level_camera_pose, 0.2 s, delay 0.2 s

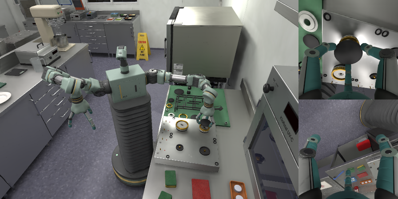R -403 728 789, 0 100 0, 94 0 35, 142, tips 0 -82 147, 71 41 147, -71 41 147. L 352 937 965, 1 100 1, 54 0 -84, 68, tips 0 43 146, 37 -20 146, -36 -21 146. Base. Camera 1080, -3 60 80, 100 5 0
R399682447500600500594500535142t500500500i500500500m500500500 L588734491501600501554500416068t500500500i500500500m500500500 B500500500

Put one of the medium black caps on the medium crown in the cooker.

L588736491501600501554500416053t500482496i479515493m520513494
